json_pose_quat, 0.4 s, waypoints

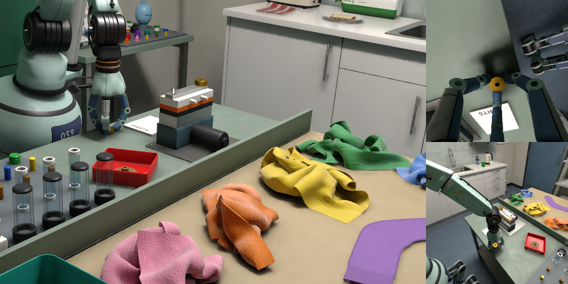R 328 -226 17, 0 -1 -100, -47 88 -1, 26, tips 0 -20 146, 18 11 146, -19 11 146. Base. Camera 1167 -1484 570, -37 86 -36, 91 42 6
{"arm": {"position": [0.328, -0.226, 0.017], "rotation": [0.001, -0.242, 0.970, -0.006], "gripper": 0.026, "thumb": [0.000, -0.020, 0.146], "index": [0.018, 0.011, 0.146], "middle": [-0.019, 0.011, 0.146]}, "base": [0.000, 0.000, 0.000]}

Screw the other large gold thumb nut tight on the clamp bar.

{"arm": {"position": [0.339, -0.225, 0.059], "rotation": [0.002, -0.274, 0.962, -0.006], "gripper": 0.011, "thumb": [0.000, -0.009, 0.142], "index": [0.004, 0.002, 0.139], "middle": [-0.005, 0.003, 0.139]}}
